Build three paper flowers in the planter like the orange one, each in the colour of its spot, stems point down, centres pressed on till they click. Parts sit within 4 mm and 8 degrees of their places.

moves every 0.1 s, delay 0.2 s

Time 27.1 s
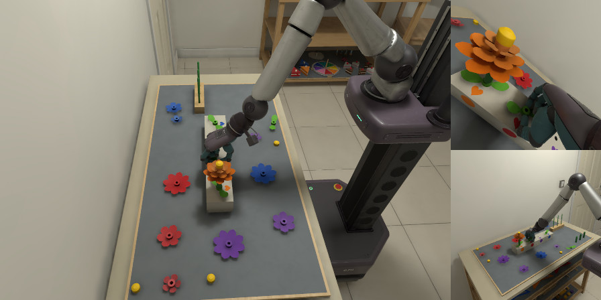C546 R497691418499600496401498484010t518529606i518564607m506544567r490541560l478540554e566566455

Rt500499500
hold
R501499501
R501496501
R501491501
R502482502500501500500t500501500i499501500m500499503r500500502l500500502
R504475504500502500500m500499505
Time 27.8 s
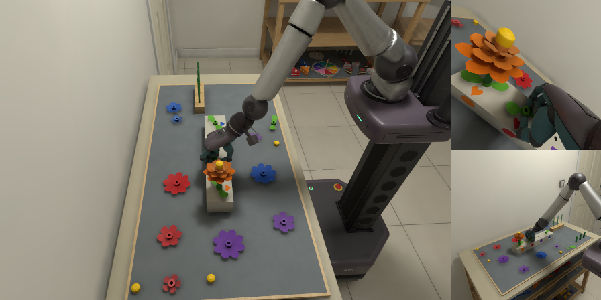C546 R497690418499600496401498484012t518527606i518565607m506544567r490541560l478540554e566565454

R511472512500506500500m500500505r500500503
R521474523500512500500m500500504l500500502
R529481534500517500500r500500502
R534487539500520500500m500500502r500500502
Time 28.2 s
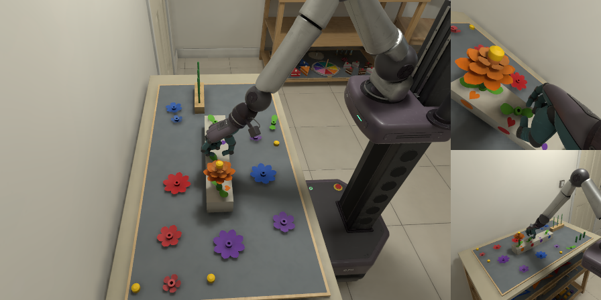C546 R501681422498600497400498491011t518528606i517566608m506544572r490541563l478540557e574557450

R537494543501522499500l501500501
R538498543501523499500t500500501
R538501544501523499500r500499501
R538503544501523499500l500499501
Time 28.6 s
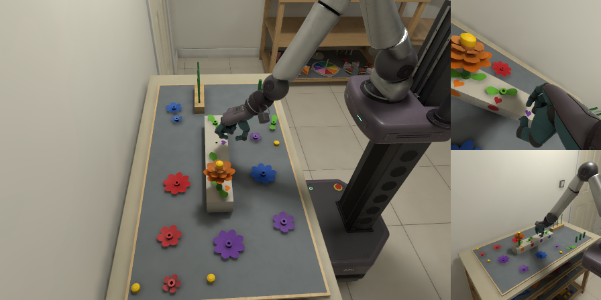C546 R513677436498600497402498518011t518528606i517566608m506543574r490541565l479540558e583550453

R538505544501523499500
R538508543501523499500
R538509543501523499500e501498510
R538511543500523499500e498500511
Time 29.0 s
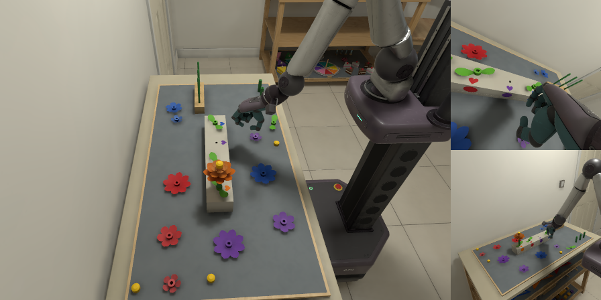C546 R525679450498600498409499542011t518528607i517566608m506543574r490540566l478539559e586547454

R538513543500523499500
R538516543500522499500
R537519542501522499500
R535522541501522499500
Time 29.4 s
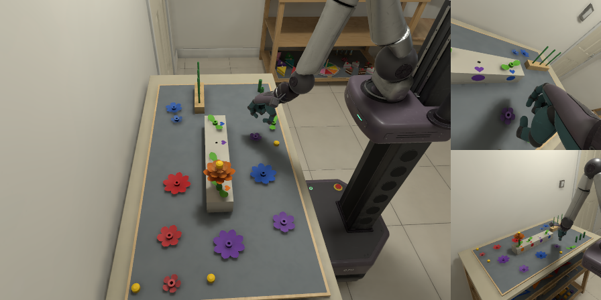C546 R540684468499600499428500569011t518528607i517566608m506543574r490540566l478539559e585548459

R531524536500519499500
R526526529500516499500
R518524520500510500500
R511520512500506500500
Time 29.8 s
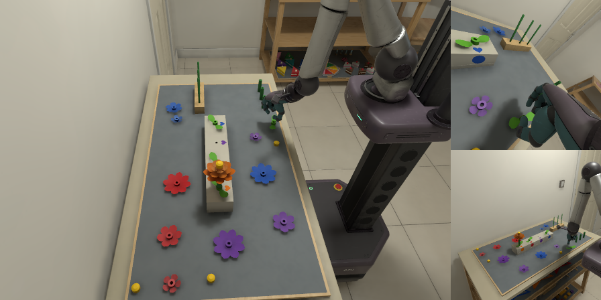C546 R551692481500600499447500585011t518528607i517566608m506543574r490540566l478539559e577553463

R506513506
R503507502
hold
hold
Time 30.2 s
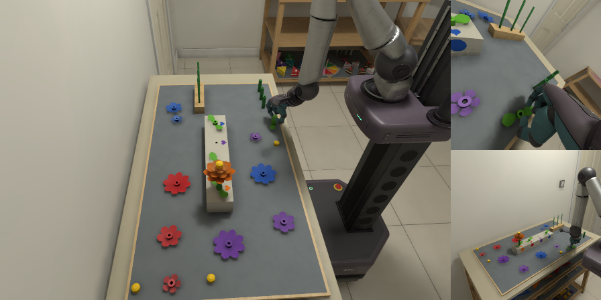C546 R554698484500600499451500587011t518528607i517566608m506543574r490540566l478539559e572559466

hold
hold
hold
R500500500
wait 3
R501504501501501500500
R501510502
